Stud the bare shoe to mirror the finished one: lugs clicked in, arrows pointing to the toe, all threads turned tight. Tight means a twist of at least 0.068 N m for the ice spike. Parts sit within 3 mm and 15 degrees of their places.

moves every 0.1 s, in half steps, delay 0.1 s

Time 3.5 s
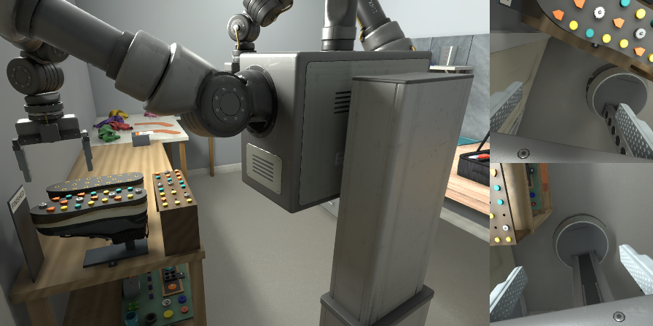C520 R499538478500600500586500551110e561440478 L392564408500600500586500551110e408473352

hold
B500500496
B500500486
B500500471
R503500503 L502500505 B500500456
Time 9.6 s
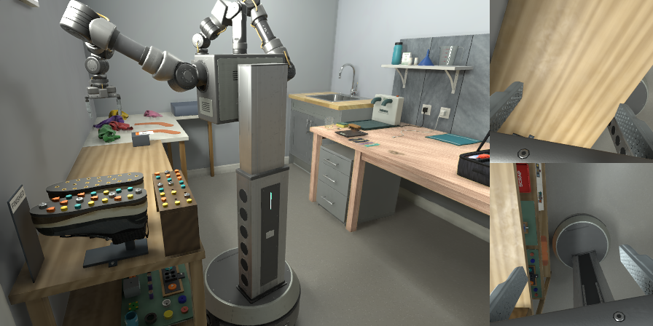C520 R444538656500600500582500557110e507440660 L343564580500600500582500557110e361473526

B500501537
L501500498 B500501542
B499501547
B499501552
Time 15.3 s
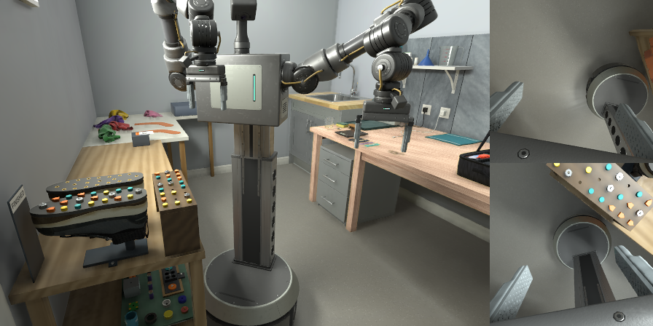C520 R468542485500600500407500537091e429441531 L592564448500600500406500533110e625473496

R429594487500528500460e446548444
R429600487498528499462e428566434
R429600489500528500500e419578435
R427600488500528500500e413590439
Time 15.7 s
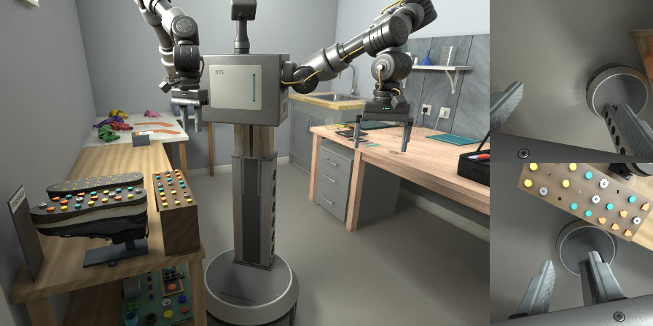C520 R454560483500600500416500554034e418451520 L592564449500600500406500533110e625473496

R427598488500528500500e412600447
R427600488497528501500e410608455
R427598488499528502500e416610466
R433588489500526500500e432594480
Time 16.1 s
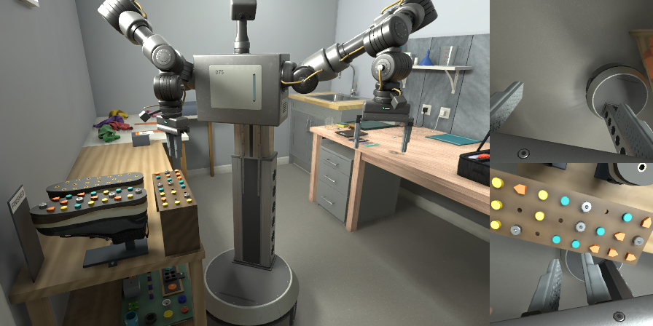C520 R439581480501600500428500569025e400471509 L592564449500600500406500533110e625473496

R441576490500524500500e439586489
R459550493499518502500e459560495
R477526497499510502500
R492508499
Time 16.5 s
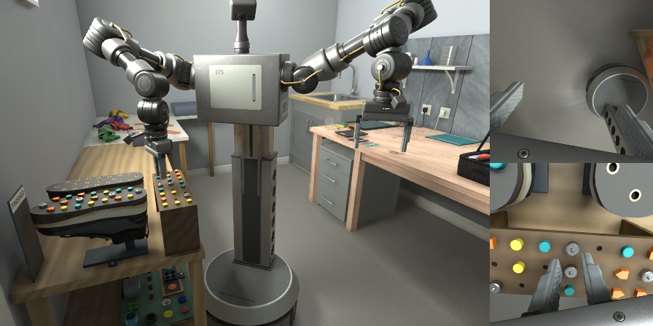C520 R427596478500600501440500580025e387489506 L592564449500600500406500533110e625473496

hold
hold
hold
hold
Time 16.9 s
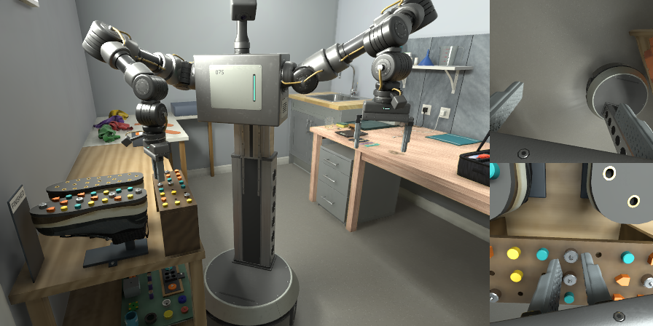C520 R426597478500600500442500581025e386490506 L592564449500600500406500533110e625473496

R500512500498500499500
R500522500
R500528500
R498522499
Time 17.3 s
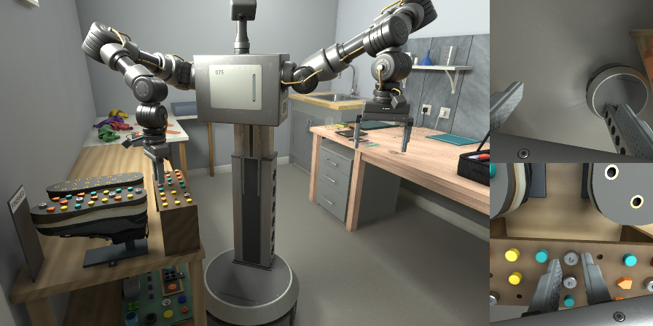C520 R426600478500600499442501581025e386492506 L592564449500600500406500533110e625473496

R500516500
R500510500
hold
hold
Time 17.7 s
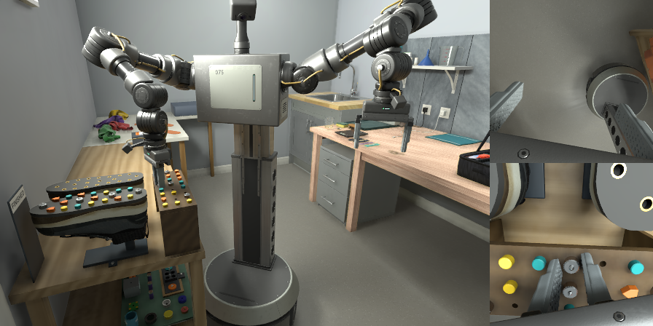C520 R426603478500600499442500581025e386495504 L592564449500600500406500533110e625473496

R500500500500500500475
hold
hold
hold
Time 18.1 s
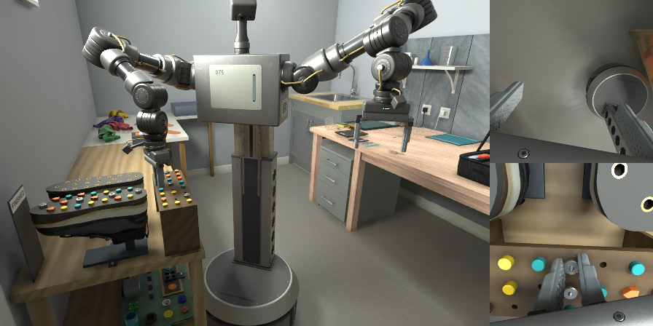C520 R426604478500600499442500581016e386495504 L592564449500600500406500533110e625473496

R500498500
R499486502
R492472503500498500500
R469452511500490500500
R441440521500480500500
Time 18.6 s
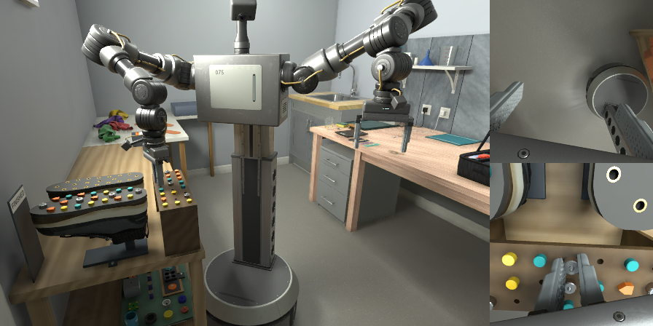C520 R425600478500600499441501580016e386493505 L592564449500600500406500533110e625473496

R415446531500472500500
R403464535500468500500e420486575
R424484526503474499500e437504556
R452496514502484501500
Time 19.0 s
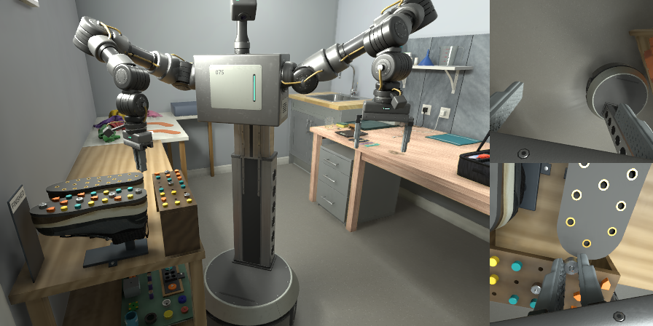C520 R409590484501600499426501567016e373486518 L592564449500600500406500533110e625473496

R482500506
hold
hold
R500500500
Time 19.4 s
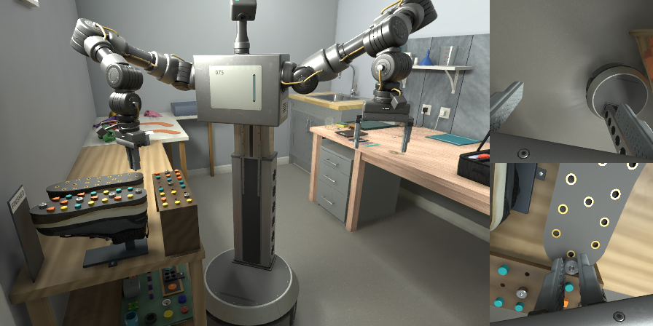C520 R405590485500600500423500564016e369486522 L592564448500600500406500533110e625473497

hold
R498506499
R501514498
R501520498500502500500
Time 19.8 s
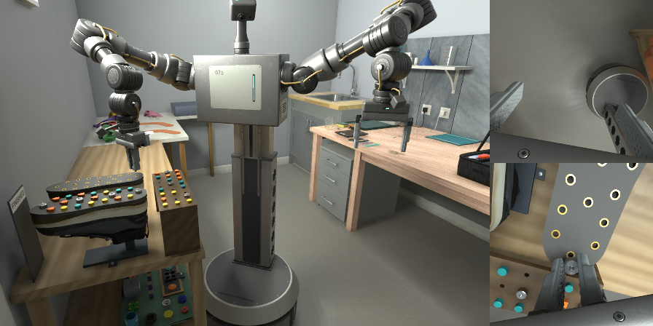C520 R405591485500600500423500564016e369487522 L592564449500600500406500533110e625473497

R501520498
R500516500
R499512502
R499508502
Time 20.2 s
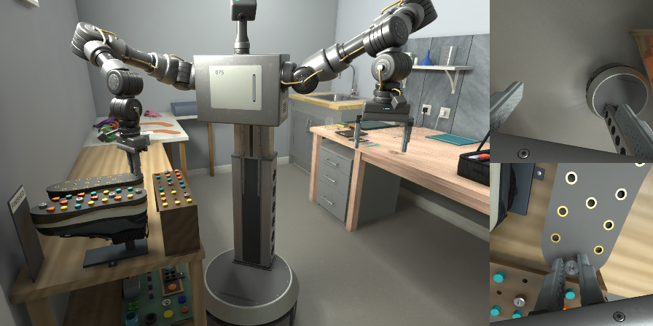C520 R405595485500600500424500565016e369489521 L592564449500600500406500533110e625473497

R500504500
hold
hold
hold
R500504500500516500500
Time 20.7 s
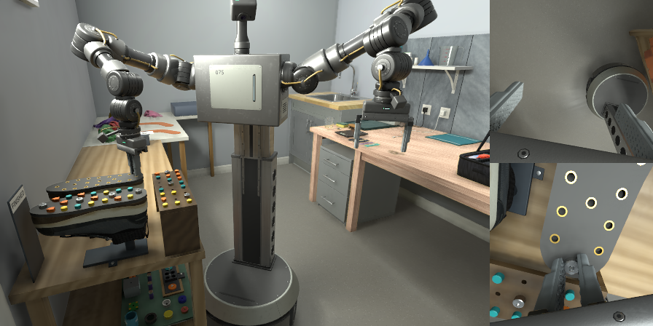C520 R405595485500600500424501565016e369490520 L592564449500600500406500533110e625473497

R499506502500536500500
R499506502501570498500e488522502
R499506502501600498500e483532504
R499506502501616498500
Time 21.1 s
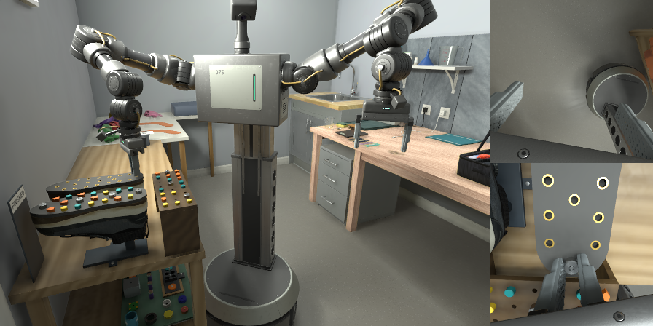C520 R405595485500600500449501586016e368492521 L592564449500600500406500533110e625473496

R500506500501620498500
R500506500501622498500
R500504500501622498500
R500504500501620498500e496512500
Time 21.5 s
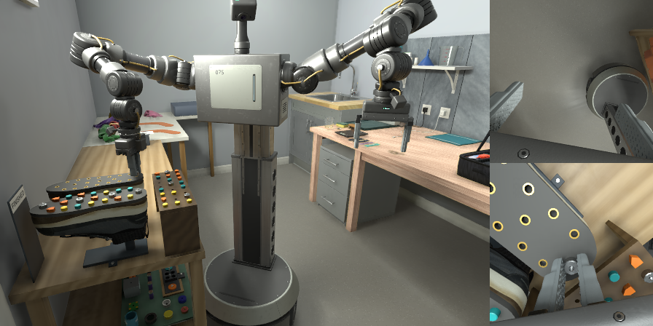C520 R405595485500600500530500595016e365496521 L592564449500600500406500533110e625473496

R500504500500618500500
R500504500500620500500
R501504498501622498500
R499504497501622498500e498512499
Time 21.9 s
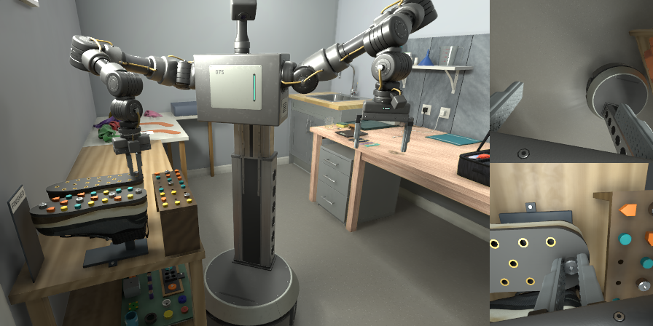C520 R405595485500600499591500542016e364498522 L592564449500600500406500533110e625473496

R499504497501622498500
R499504497500620500500e497500501
R499504497501620498500
R498504499501620498500
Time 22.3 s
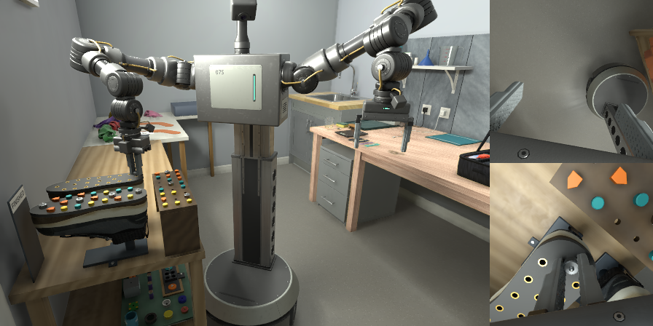C520 R405595485500600500592500461016e364500522 L592564449500600500406500533110e625473496

R496504498501620498500e497510501
R496504498500618500500
R496504498500622500500
R496504498500620500500
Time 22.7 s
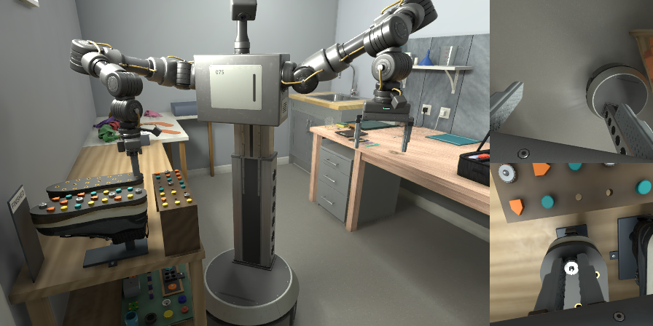C520 R405595485500600500533500406016e363501522 L592564449500600500406500533110e625473496

R496504498500620500500e498512499
R496504500500622500500e500502500
R496504500501622498500e499500502
R497504501501620498500
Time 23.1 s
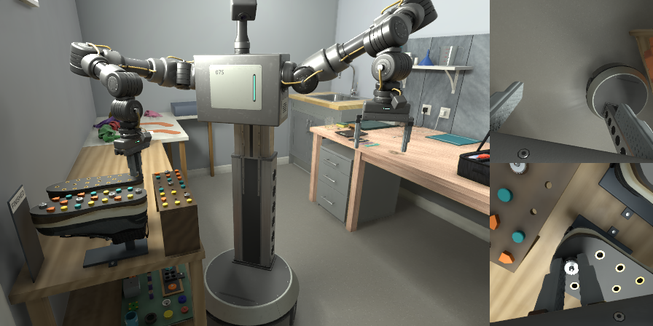C520 R405595485500600499452500413016e362503522 L592564449500600500406500533110e625473496

R497504501501620498500e503496499
R497502501501620498500e504484500
R497502501503616499500
R497502501503598499500
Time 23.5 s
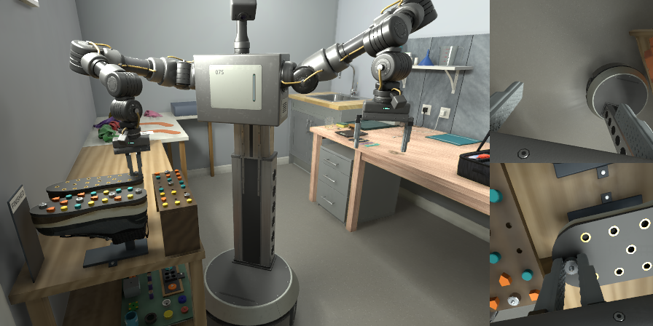C520 R405595485501600499403500476016e363502522 L592564449500600500406500533110e625473496

R497502501501574498500
R499502502500540500500
R499502502500516500500
hold
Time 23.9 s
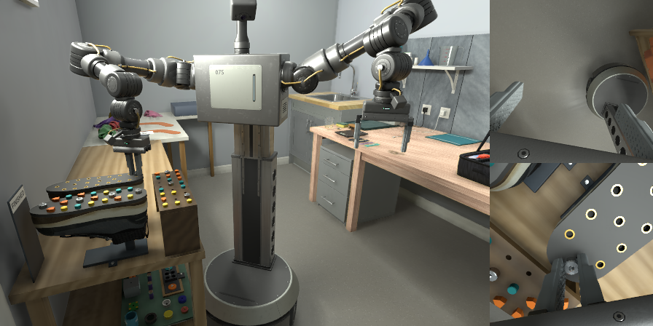C520 R405595485500600500402500519016e362503522 L592564449500600500406500533110e625473496

hold
R499502502500486500510
R499502502500468500509
R499500502500434500500e502490501
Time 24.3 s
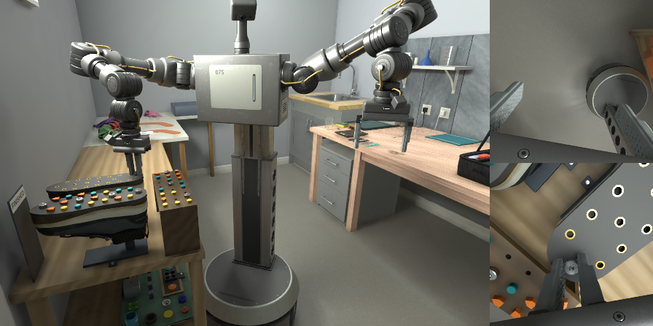C520 R405595485500600499401500514017e362503522 L592564449500600500406500533110e625473496

R499500502500406500500
R500498500500390500500
R500500500500386500500e505488498
R500500500500388500500
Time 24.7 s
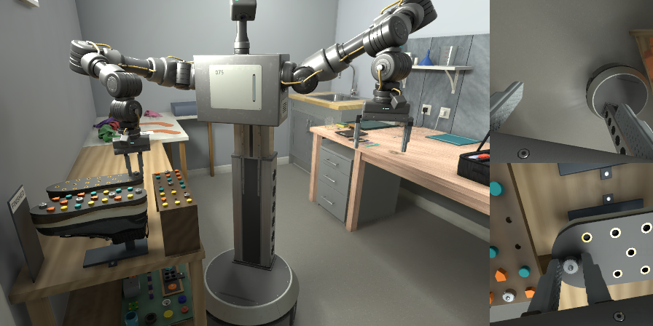C520 R405596485501600500413500451025e363502522 L592564449500600500406500533110e625473496

R500500500500388500500
R500500500499386502500e505488498
R500498500497386501500
R500498500498386499500
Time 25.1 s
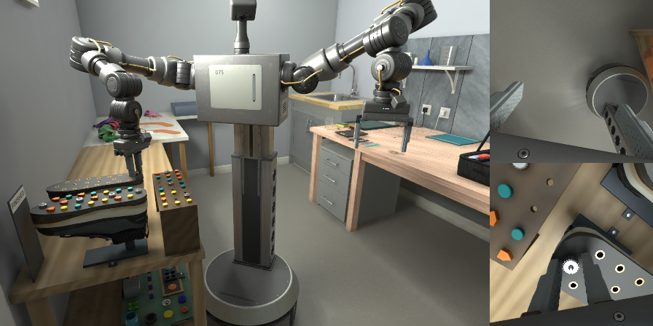C520 R405596485500600500474500404025e364499521 L592564449500600500406500533110e625473496

R499500502500386500500e504488500
R500500500499386502500
R501500498499386502500
R500500500500386500500e505488498
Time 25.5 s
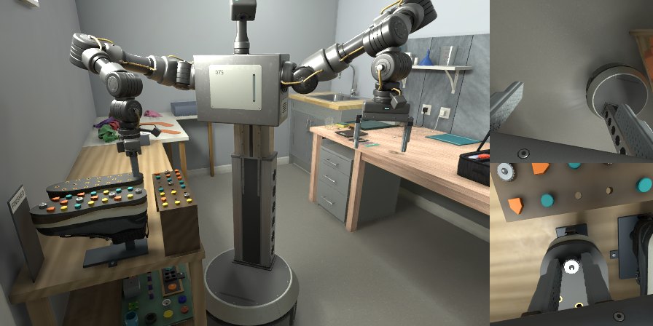C520 R405596485500600500551499414025e365497521 L592564449500600500406500533110e625473496

R500500500500386500500
R499500502500388500500
R499500502500388500500e507488499
R500500500498388499500
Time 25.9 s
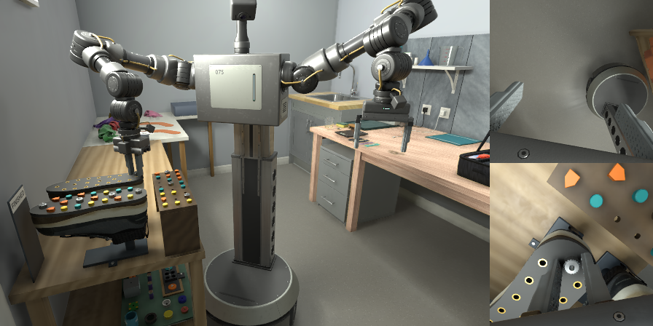C520 R405596485500600500597500475025e366495521 L592564449500600500406500533110e625473496

R500500500498384499500e499498502
R500500500500386500500e495508502
R500500500499386502500
R500500500499388502500
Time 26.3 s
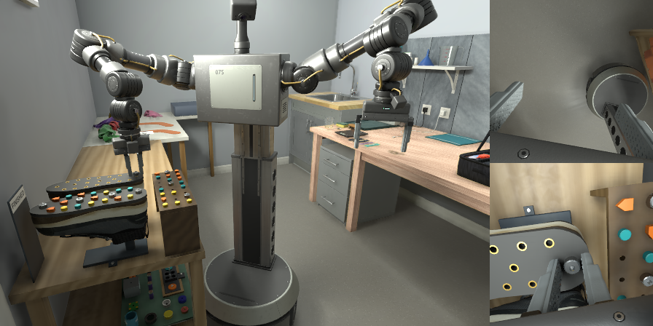C520 R405596485501600500585499553025e366494521 L592564449500600500406500533110e625473496

R500498500500386500500
R500500500500388500500
R500500500500388500500e496508500
R499500502500386500500
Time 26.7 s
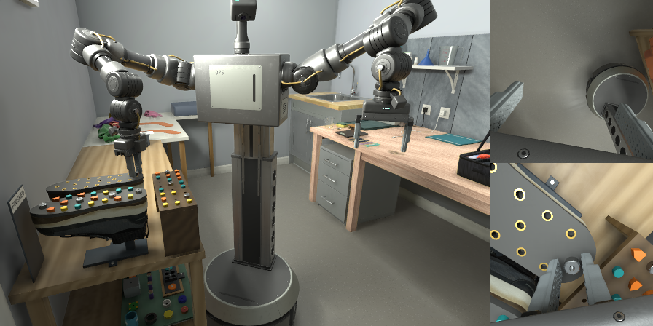C520 R405596485500600500522500598025e367493521 L592564449500600500406500533110e625473497

R499500502500388500500
R500500500498388499500
R500500500500392500500
R500500500499412502500e508488497
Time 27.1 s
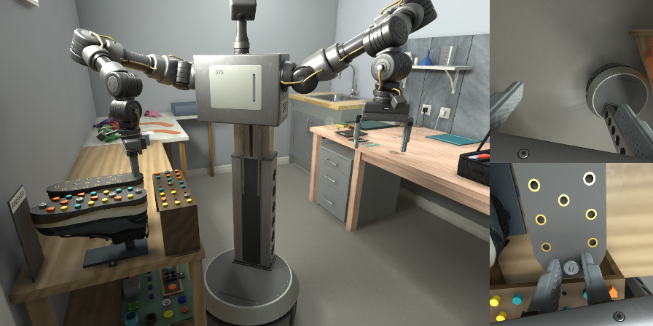C520 R405596485501600500446501584025e366494521 L592564449500600500406500533110e625473496

R500500500499442502487
R500500500500480500500
R500500500500516500500
R500500500500560500500
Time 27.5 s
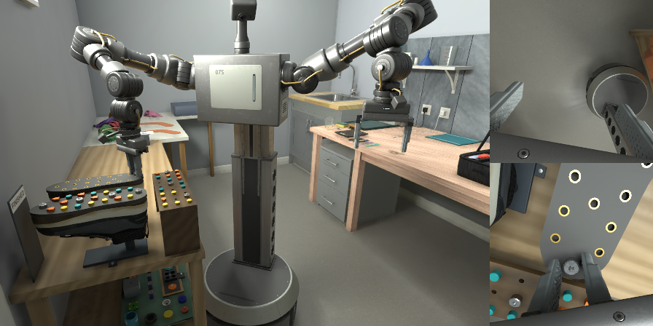C520 R405596485500600500422500562025e367492520 L592564449500600500406500533110e625473496

R499498502500592500500
R500498500501610498500e494508504
R500500500501614498500
R500502500500614500500
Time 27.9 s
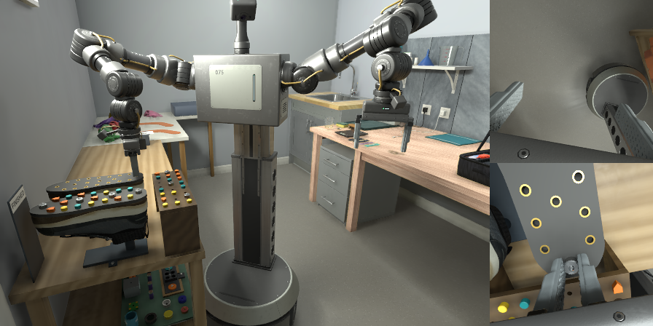C520 R405595485501600500475500597016e366494521 L592564449500600500406500533110e625473496

R500500500500614500500
R500500500500614500494e496508500
R500500500500614500500
R500500500500614500500
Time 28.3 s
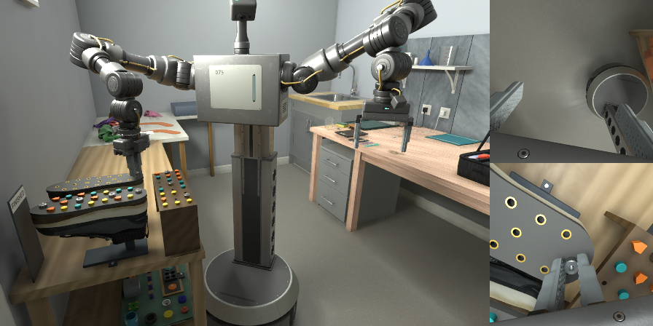C520 R405595485500600500552500586016e365496521 L592564449500600500406500533110e625473497

R500500500500614500500e495508502
R498500499500614500500
R498500499500614500500
R498500499500614500500
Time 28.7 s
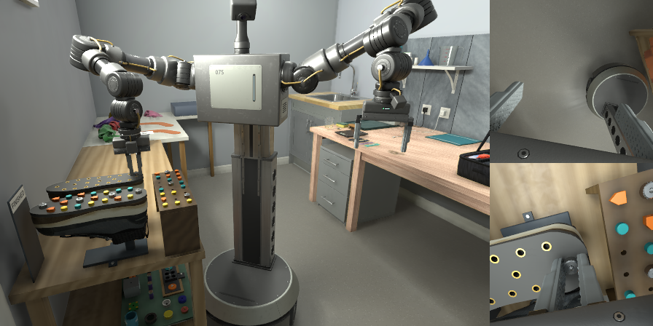C520 R405596485500600500597500523016e364498521 L592564449500600500406500533110e625473496

R498500499500614500500e495508502
R498500499500614500500
R498500499500614500500
R498500499498614499500e494508504
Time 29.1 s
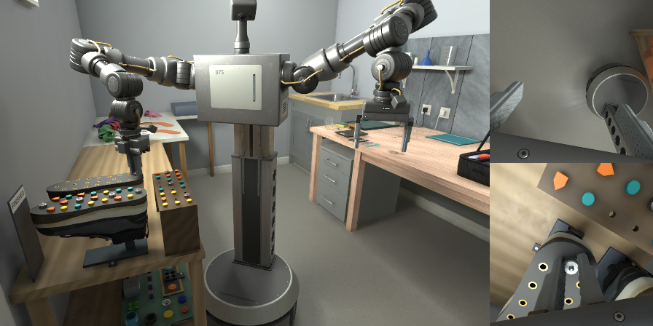C520 R405596485500600500584500446016e364501521 L592564449500600500406500533110e625473496

R498500499500614500500
R498500499501614498500
R498500499500614500500
R498500499500614500500e497508501
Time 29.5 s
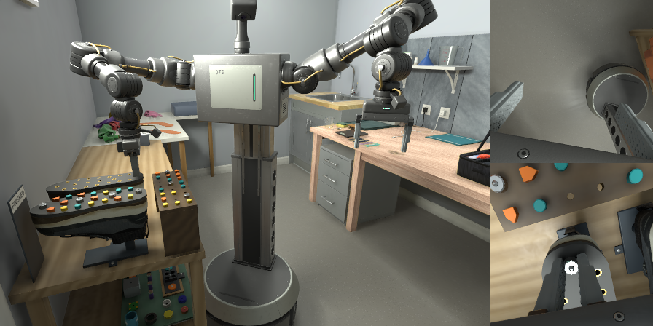C520 R405596485501600500520500402016e363503522 L592564449500600500406500533110e625473496

R497500501500614500500e504486500
R497500501500614500500
R497500501500614500500e502494501
R497500501500614500500
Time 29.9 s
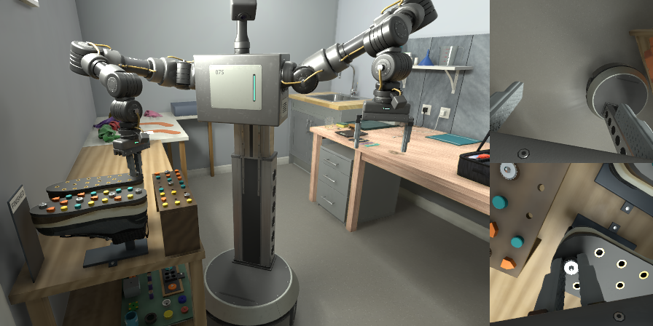C520 R405596485501600500443500418016e363503522 L592564449500600500406500533110e625473496

R497500501500614500500
R497500501500614500500
R497498501501610498500e500506500
R497498501501592498500e499496502
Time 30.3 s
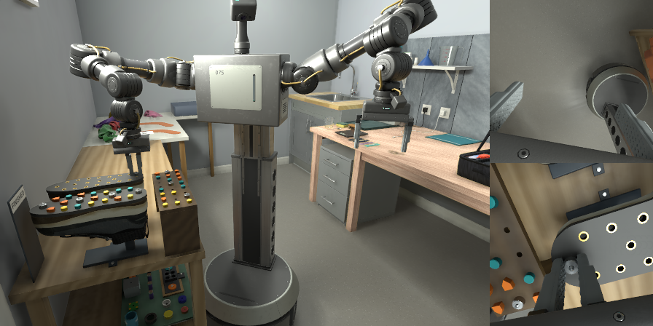C520 R405596485500600499401500483016e362504522 L592564449500600500406500533110e625473497

R497498501500568500500e504480500
R497498501500536500500
R499498502500514500500
hold
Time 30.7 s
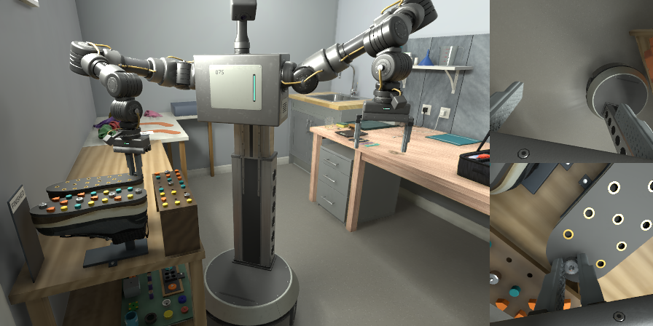C520 R405596485500600499403501524016e363503522 L592564449500600500406500533110e625473496

hold
hold
R499500502500486500510
R499502502500466500509
R497502501500434500500e502488501
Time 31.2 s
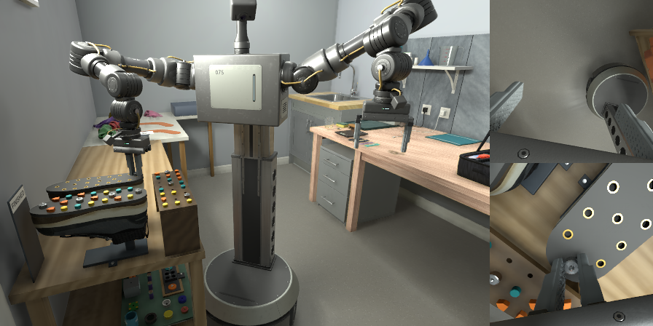C520 R405596485500600499402501522016e363502522 L592564449500600500406500533110e625473496

R499502502500406500500
R500498500500388500500
R502500501500386500500
R500500500499386502500e505488498
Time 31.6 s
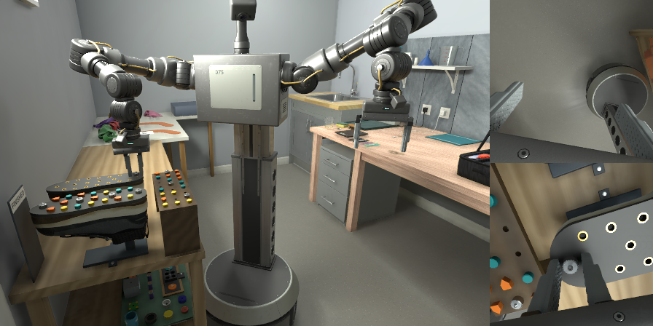C520 R405596485501600500407501463025e363501522 L592564449500600500406500533110e625473496

R500500500499384502500
R500498500499384502500
R500500500500386500500e504484500
R500500500500386500500
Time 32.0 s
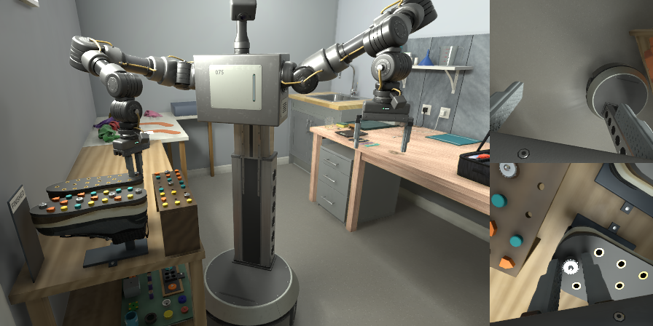C520 R405596485500600500462500407025e364499521 L592564449500600500406500533110e625473496

R500500500500386500500
R500500500499386502500
R500500500497386501500e507486499
R500500500500386500500
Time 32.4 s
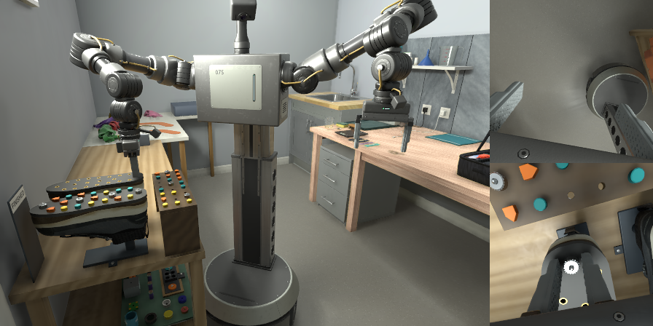C520 R405596485500600500540500408025e365497521 L592564449500600500406500533110e625473496

R499498502500386500500
R500498500500386500500
R500500500500386500500
R500500500500386500500e498508499
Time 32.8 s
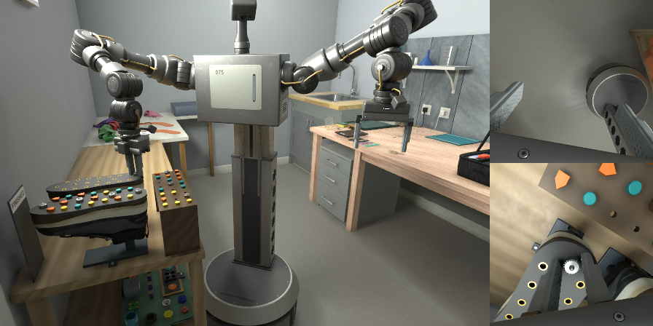C520 R405596485501600500594499465025e366494521 L592564449500600500406500533110e625473496

R500500500498386499500
R499500502498386499500
R497500501499386502500
R500500500499386502500
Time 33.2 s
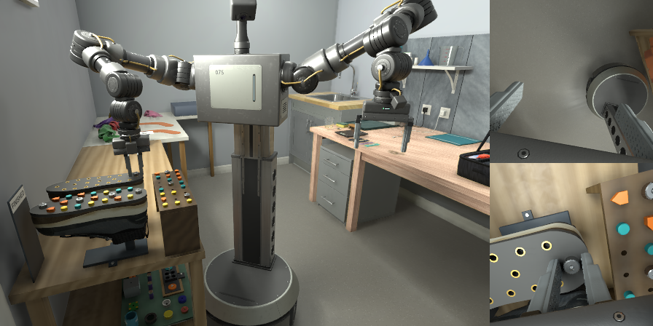C520 R405596485501600500590499543025e366495521 L592564449500600500406500533110e625473496

R501500498500384500500e497504501
R500500500500386500500
R499500502500386500500
R499498502500386500500
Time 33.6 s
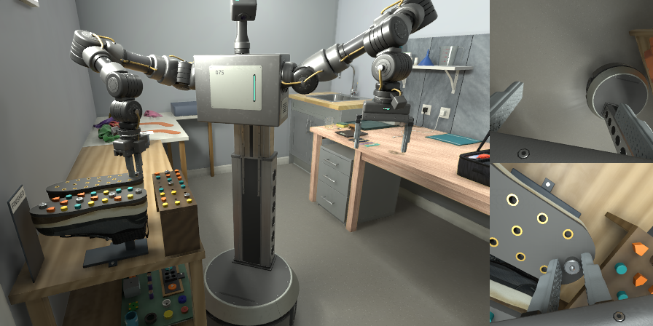C520 R405596485501600500531500595025e366495521 L592564449500600500406500533110e625473497

R500500500500384500500
R500500500500386500500e508486497
R500500500500390500500
R500498500498414499500
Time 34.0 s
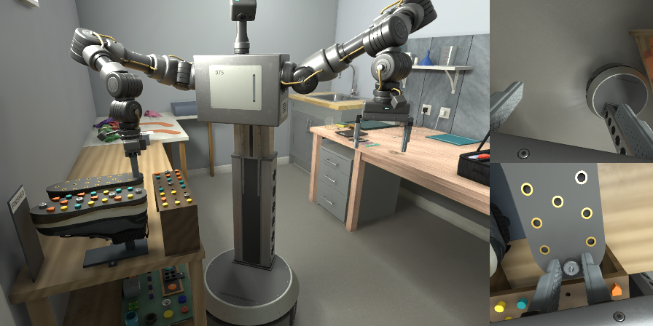C520 R405596485501600500453500588025e367493521 L592564449500600500406500533110e625473496

R500500500498442499486
R500500500500480500500
R499500502500516500500
R500500500500560500500
